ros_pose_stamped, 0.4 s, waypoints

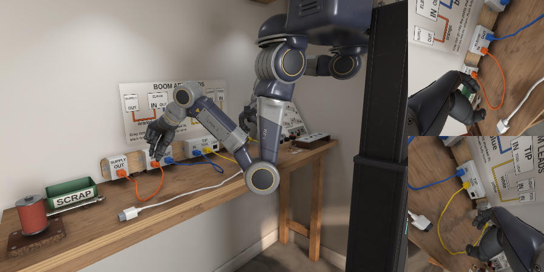R 354 2 1049, 4 -47 -88, 100 9 0, 43, tips 15 18 124, 24 76 125, 6 76 125, -10 40 66, -21 39 59. L 377 450 1040, 10 45 -89, -98 22 0, 43, tips 15 -18 124, 24 -76 125, 6 -76 125, -10 -40 66, -21 -39 59. Base. Camera -287 755 1250, 78 -59 -21, -61 -79 -6
right_pose: {position: {x: 0.3539, y: 0.0021, z: 1.0494}, orientation: {x: 0.653, y: 0.717, z: -0.165, w: 0.180}}
right_gripper: {position: 0.0435}
right_thumb: {thumb_x: 0.0151, thumb_y: 0.0178, thumb_z: 0.1241}
right_index: {index_x: 0.0238, index_y: 0.0762, index_z: 0.1254}
right_middle: {middle_x: 0.0064, middle_y: 0.0762, middle_z: 0.1249}
right_ring: {ring_x: -0.0100, ring_y: 0.0402, ring_z: 0.0661}
right_little: {little_x: -0.0212, little_y: 0.0394, little_z: 0.0595}
left_pose: {position: {x: 0.3766, y: 0.4500, z: 1.0397}, orientation: {x: -0.607, y: 0.759, z: 0.149, w: 0.184}}
left_gripper: {position: 0.0434}
left_thumb: {thumb_x: 0.0148, thumb_y: -0.0177, thumb_z: 0.1241}
left_index: {index_x: 0.0235, index_y: -0.0764, index_z: 0.1255}
left_middle: {middle_x: 0.0062, middle_y: -0.0759, middle_z: 0.1249}
left_ring: {ring_x: -0.0096, ring_y: -0.0400, ring_z: 0.0663}
left_little: {little_x: -0.0210, little_y: -0.0393, little_z: 0.0595}
base: {forward: 0.0000, left: 0.0000, turn_left: 0.000}

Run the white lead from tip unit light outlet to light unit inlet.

right_pose: {position: {x: 0.3473, y: 0.0541, z: 1.0346}, orientation: {x: 0.683, y: 0.690, z: -0.169, w: 0.171}}
right_gripper: {position: 0.0436}
right_thumb: {thumb_x: 0.0152, thumb_y: 0.0175, thumb_z: 0.1241}
right_ring: {ring_x: -0.0101, ring_y: 0.0402, ring_z: 0.0658}
right_little: {little_x: -0.0209, little_y: 0.0395, little_z: 0.0595}
left_pose: {position: {x: 0.3561, y: 0.5358, z: 1.0344}, orientation: {x: -0.666, y: 0.705, z: 0.165, w: 0.178}}
left_gripper: {position: 0.0433}
left_thumb: {thumb_x: 0.0150, thumb_y: -0.0175, thumb_z: 0.1241}
left_index: {index_x: 0.0235, index_y: -0.0760, index_z: 0.1247}
left_ring: {ring_x: -0.0097, ring_y: -0.0400, ring_z: 0.0665}
left_little: {little_x: -0.0208, little_y: -0.0393, little_z: 0.0594}
